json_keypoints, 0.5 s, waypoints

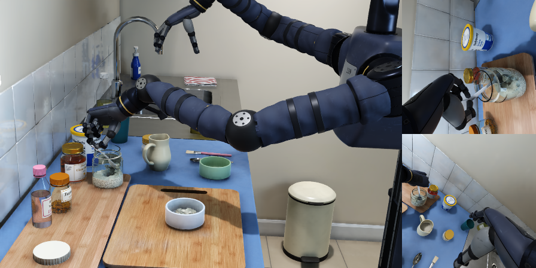R 572 -272 347, 0 0 -100, 100 0 0, 96, tips 15 -12 123, 21 106 124, 4 106 125, -13 107 122, -28 104 102. L 768 36 127, 40 46 -79, -73 68 3, 0, tips 18 -35 107, 19 -55 108, 7 -44 65, -10 -43 58, -22 -41 53. Camera 465 1386 631, 1 -95 -32, -100 -3 4
{"right": {"points": [572.3, -272.1, 467.0, 514.1, -272.0, 347.1, 630.1, -272.1, 346.9], "thumb": [14.9, -12.0, 123.1], "index": [21.1, 105.6, 124.2], "middle": [3.9, 106.3, 125.3], "ring": [-12.6, 106.7, 121.6], "little": [-28.2, 104.3, 102.2]}, "left": {"points": [720.1, -19.7, 222.1, 761.0, 42.6, 127.5, 775.6, 28.9, 127.0], "thumb": [17.8, -34.7, 106.8], "index": [18.8, -54.6, 107.7], "middle": [6.5, -44.3, 64.6], "ring": [-9.9, -42.9, 57.8], "little": [-22.0, -41.3, 52.6]}}

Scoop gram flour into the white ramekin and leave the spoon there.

{"right": {"points": [572.8, -271.7, 467.7, 514.7, -271.6, 347.8, 630.7, -271.7, 347.6]}, "left": {"points": [746.8, 34.2, 245.1, 764.1, 71.7, 132.0, 780.8, 60.0, 132.5], "thumb": [17.2, -39.5, 104.8], "index": [20.0, -50.0, 104.9], "middle": [6.5, -44.1, 64.1], "ring": [-9.7, -42.5, 57.2], "little": [-21.2, -41.0, 52.3]}}
